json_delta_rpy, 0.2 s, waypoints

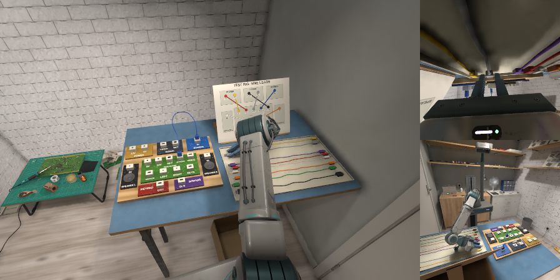R 635 -163 825, 7 81 -58, -100 9 0, 22. Base. Head -16 43. Camera 3 127 1549, 70 -20 -68, -28 -96 0

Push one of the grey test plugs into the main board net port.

{"arm": {"position": {"x": 0.4, "y": 0.3, "z": -5.2}}}
